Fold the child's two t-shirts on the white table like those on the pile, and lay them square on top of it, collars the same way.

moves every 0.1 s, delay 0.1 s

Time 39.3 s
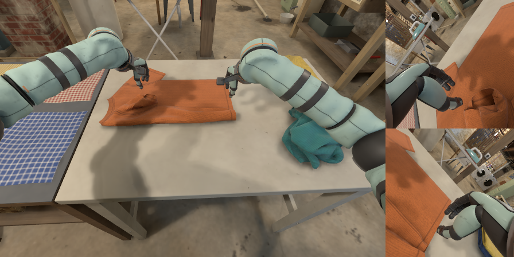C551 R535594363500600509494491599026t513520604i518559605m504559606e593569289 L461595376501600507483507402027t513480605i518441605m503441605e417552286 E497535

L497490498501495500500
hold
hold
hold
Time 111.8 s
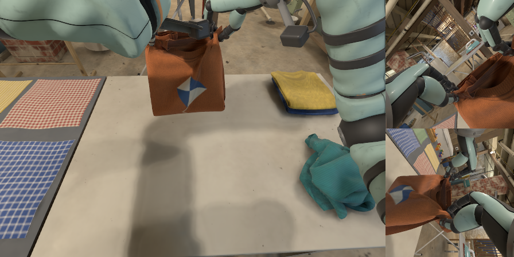C551 R517539337497587550407480530001t516534604i518549605m504546605e584560295 L485539334497587550522549416000t510471605i519460605m501458606e417509276 E497535

hold
hold
hold
hold
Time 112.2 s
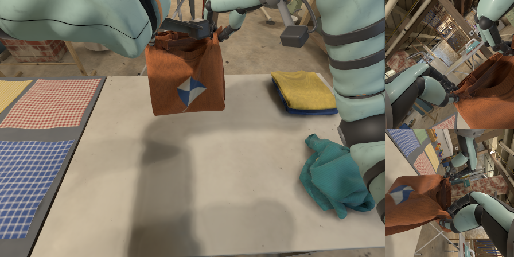C551 R517539337497587550407480530001t516534604i518549605m504546605e583560295 L484539334497587550522549416000t510471605i519460605m501458606e417509276 E497535

hold
hold
hold
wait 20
B500497500
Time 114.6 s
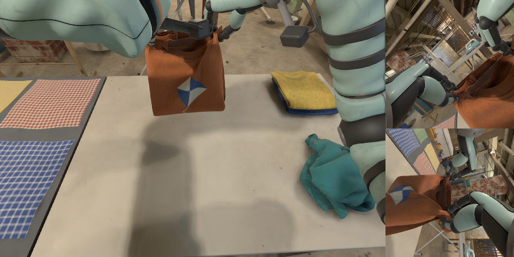C551 R517539337497587550407480530001t516534604i518549605m504546605e583560295 L485539334497587550522549416000t510471605i519460605m501458606e417509276 E497535

B500491500
B500481500
B501472500
B501463500
